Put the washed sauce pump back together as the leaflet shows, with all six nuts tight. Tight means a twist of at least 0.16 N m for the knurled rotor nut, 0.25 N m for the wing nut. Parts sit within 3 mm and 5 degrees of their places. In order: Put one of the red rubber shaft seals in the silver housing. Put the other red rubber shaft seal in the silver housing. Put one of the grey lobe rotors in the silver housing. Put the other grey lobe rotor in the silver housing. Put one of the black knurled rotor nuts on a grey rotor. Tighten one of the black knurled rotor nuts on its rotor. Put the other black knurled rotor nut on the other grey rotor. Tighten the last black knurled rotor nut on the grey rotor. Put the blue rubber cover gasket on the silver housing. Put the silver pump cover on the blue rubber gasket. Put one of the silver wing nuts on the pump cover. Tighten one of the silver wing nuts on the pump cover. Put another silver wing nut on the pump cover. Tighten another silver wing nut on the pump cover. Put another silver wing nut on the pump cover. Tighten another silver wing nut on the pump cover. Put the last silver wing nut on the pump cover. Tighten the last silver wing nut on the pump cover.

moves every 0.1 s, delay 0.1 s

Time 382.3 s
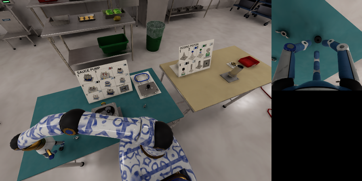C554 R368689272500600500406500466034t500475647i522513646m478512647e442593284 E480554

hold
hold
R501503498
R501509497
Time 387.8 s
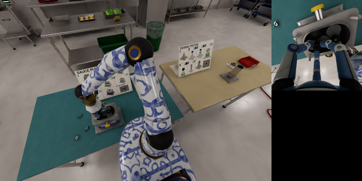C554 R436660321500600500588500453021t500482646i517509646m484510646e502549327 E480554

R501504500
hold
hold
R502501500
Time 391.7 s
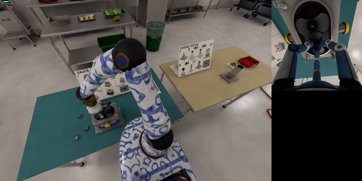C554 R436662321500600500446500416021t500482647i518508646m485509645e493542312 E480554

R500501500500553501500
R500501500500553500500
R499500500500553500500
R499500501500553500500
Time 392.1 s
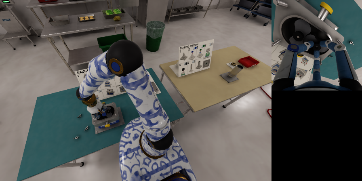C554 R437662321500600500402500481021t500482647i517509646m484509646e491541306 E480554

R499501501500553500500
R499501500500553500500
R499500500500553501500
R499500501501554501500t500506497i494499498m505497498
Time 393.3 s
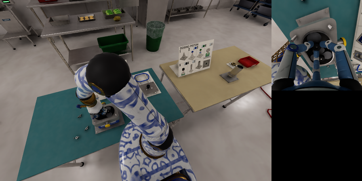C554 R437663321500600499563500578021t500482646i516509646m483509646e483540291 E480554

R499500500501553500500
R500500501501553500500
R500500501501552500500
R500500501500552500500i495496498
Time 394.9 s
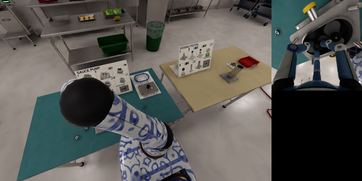C554 R436663321500600500581500442023t500481646i518510646m483510646e476543278 E480554

R500500500500448500500t500498500i502501500m498502500
R500500500500446500500t500497500i503501500m498502500
R500500500500446500500t500497500i502501500m498501500
R501500500500447500500t500497500
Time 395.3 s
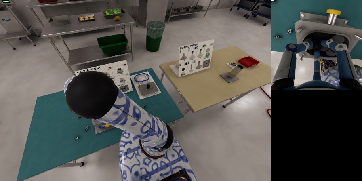C554 R436663320500600500598500518029t500478646i520511646m481512646e479541283 E480554

R500500500499446500500m499500500
R500499500499446500500m499500500
R500499500500447500500
R500500500500446500500
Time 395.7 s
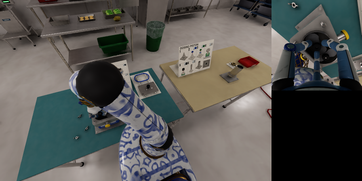C554 R437663320500600500553500585032t500476646i521512646m480512646e482540289 E480554

R500500501500446500500
R500500501499447500500
R501500500499447500500
R500500500500446500500
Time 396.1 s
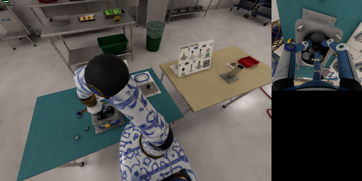C554 R436663321500600500473500596032t500476646i521512646m479512646e485540294 E480554

R500500500500446500500
R500500500500447500500
R500500500500447500500
R500499500500446499500
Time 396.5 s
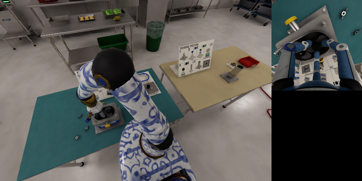C554 R436663320500600500411500545032t500476646i521512646m479512646e487540299 E480554

R501499500500446499500
R500500500499447500500
R500500500499447500500
R500500500500446500500
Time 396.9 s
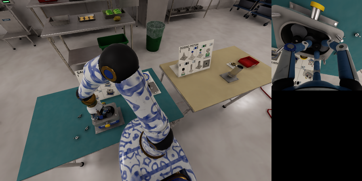C554 R436663320500600500407500464032t500476646i521512646m479512646e490541305 E480554

R500500500500446500500
R500500500500447500500
R500500500500447500500
R501500500500446500500
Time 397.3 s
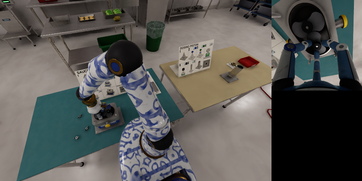C554 R436663320500600500464500407032t500476646i521512646m479512646e493542311 E480554

R500500500500446500500e505504511
R500500500500447500500
R500500500500447500500
R501500500500446500500
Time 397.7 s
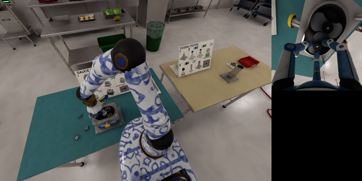C554 R436663320500600500545500410032t500476646i521512646m479512646e496544317 E480554

R501500500500446500500e509510521
R500500500500450500500
R500500500500470500500
hold
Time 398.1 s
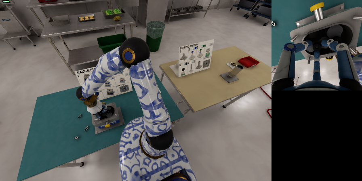C554 R436663320500600500594500466032t500476646i521512646m479512646e499547324 E480554

R500500500500499500500
hold
hold
hold
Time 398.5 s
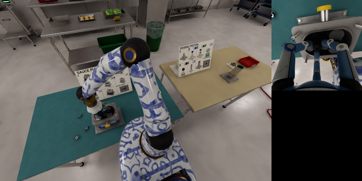C554 R436663321500600500595500469032t500476646i521512646m479512646e499548324 E480554

hold
hold
R501500499
hold
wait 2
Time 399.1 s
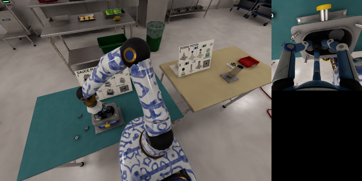C554 R437663320500600500595500469032t500476646i521512646m479512646e499547324 E480554

Rt500504500i496498500m503498500
hold
Rt500504500i496498500m503498500
Rt500504500i496498500m504498500
Ri496498500
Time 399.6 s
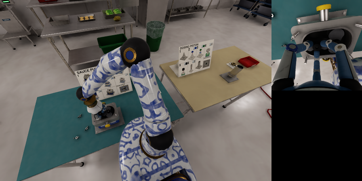C554 R437663320500600500595500469023t500481647i517510647m483510647e499547324 E480554

Rt500499500i499500500m499500500
Rt500503499i495497498m504498498
Rt500506497i491495495m508495496
R500500500i492496496
Rm507496497
R500499500500512500500
R500499500500535500500
R500500500500550500500i492496496
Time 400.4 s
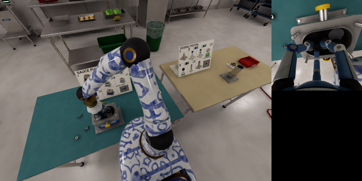C554 R437663320500600500589500455022t500481646i516509646m484510646e498546321 E480554

R500499500500553500500t500506498i491495496m508495496
R500499500500553500500t500507497i490495495
R500499500500554500500i489495495m509494495
R500499500500554500500
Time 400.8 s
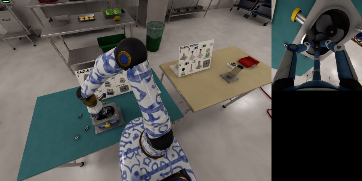C554 R437663320500600500528500404021t500482646i516509646m484510646e495543315 E480554

R500499500501554500500
R500499500501554500500i489494495
R500499500500553500500
R500499500500553500500
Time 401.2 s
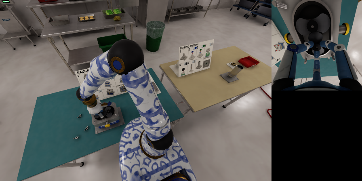C554 R437663320500600500447500415021t500482646i516509646m484509646e492541308 E480554

R500499500500554500500
R500499500500554500500
R500499500500553500500
R500499500500554500500
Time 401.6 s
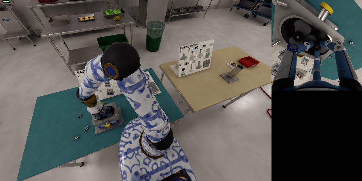C554 R437663320500600500402500482021t500481646i516508646m484509646e489540303 E480554

R500499500500554500500
R500499500501553500500
R500499500501553500500
R500499500500554500500
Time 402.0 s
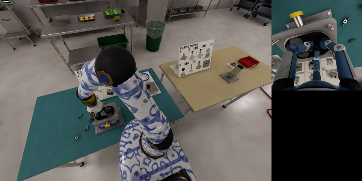C554 R437663320500600500420500560021t500481646i516508646m484509646e486540298 E480554

R501499500500554500500
R501499500501554500500
R500499500501554500500
R500499500500553500500
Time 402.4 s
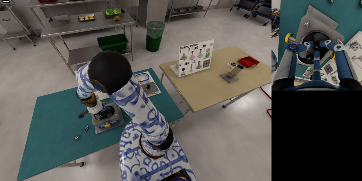C554 R437663320500600500491500600021t500481646i516508646m484509646e484540293 E480554

R500499500500553500500
R500499500500554500500
R501499500501554500500
R501498500501554500500
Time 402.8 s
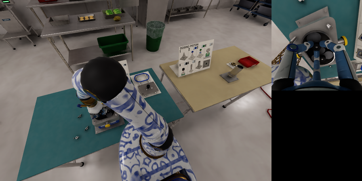C554 R437663320500600499568500573021t500481646i516509646m484509646e481540288 E480554

R500498499500554500500
R500499500500554500500t500508497i489496495m508493496
R500499500500553500500
R500499499500554500500e492504483
